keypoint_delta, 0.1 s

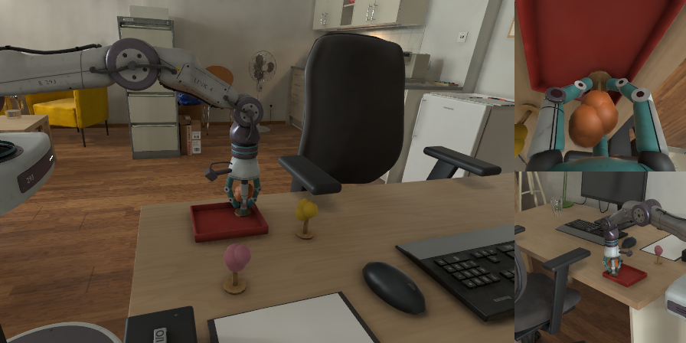R -17 351 646, 0 100 0, -9 0 100, 21, tips 0 -19 124, 14 8 123, -14 8 123. Camera 379, 2 38 93, 100 -5 0

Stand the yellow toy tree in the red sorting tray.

R500491499505501449496501553t500475500i524514500m475514500
